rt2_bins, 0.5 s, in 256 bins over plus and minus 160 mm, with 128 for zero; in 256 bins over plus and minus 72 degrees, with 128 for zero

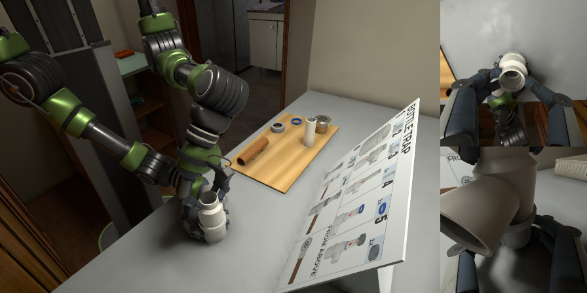R 527 108 25, 95 -8 -30, -9 -100 0, 49, tips 0 -34 145, 12 33 146, -12 33 146. L 531 105 127, 0 1 -100, 11 -99 -1, 32, tips 0 23 144, 12 -26 146, -12 -26 146. Base. Camera 890 -50 544, -70 40 -59, 55 83 -10

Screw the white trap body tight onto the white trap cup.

0 128 128 128 128 128 128 185 128 128 128 128 128 128 128 128 128 127 129 128 128 128 85 221 128 128 128 128 128 128 128 128 128 128 128 128
